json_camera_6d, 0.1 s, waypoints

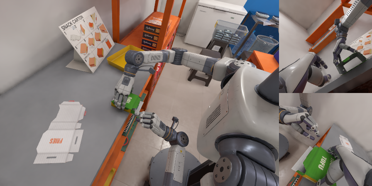R -69 39 709, -11 68 73, -35 66 -67, 96, tips 15 -13 122, 21 100 125, 4 99 125, -12 99 122, -27 93 108. L -9 117 638, -95 -10 30, 14 73 67, 10, tips 15 -29 124, 16 -65 126, 6 -43 75, -10 -40 66, -22 -39 59. Base. Camera 579, 11 -68 -72
{"right": {"position": [-0.069, 0.039, 0.709], "rotation": [0.931, 0.328, -0.162, -0.349, 0.658, -0.667], "gripper": 0.096, "thumb": [0.015, -0.013, 0.122], "index": [0.021, 0.100, 0.125], "middle": [0.004, 0.099, 0.125], "ring": [-0.012, 0.099, 0.122], "little": [-0.027, 0.093, 0.108]}, "left": {"position": [-0.009, 0.117, 0.638], "rotation": [0.288, -0.674, 0.680, 0.138, 0.732, 0.667], "gripper": 0.010, "thumb": [0.015, -0.029, 0.124], "index": [0.016, -0.065, 0.126], "middle": [0.006, -0.043, 0.075], "ring": [-0.010, -0.040, 0.066], "little": [-0.022, -0.039, 0.059]}, "base": [0.000, 0.000, 0.000]}

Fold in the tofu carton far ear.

{"right": {"position": [-0.069, 0.039, 0.710], "rotation": [0.929, 0.329, -0.170, -0.354, 0.654, -0.669], "gripper": 0.082, "thumb": [0.013, -0.001, 0.124], "index": [0.021, 0.084, 0.127], "middle": [0.004, 0.093, 0.126], "ring": [-0.013, 0.095, 0.122], "little": [-0.028, 0.095, 0.107]}, "left": {"position": [-0.022, 0.104, 0.647], "rotation": [0.289, -0.672, 0.681, 0.153, 0.735, 0.660], "gripper": 0.010, "thumb": [0.015, -0.029, 0.124], "index": [0.014, -0.065, 0.125], "middle": [0.006, -0.043, 0.074], "ring": [-0.010, -0.040, 0.065], "little": [-0.021, -0.038, 0.058]}, "base": [0.000, 0.000, 0.000]}
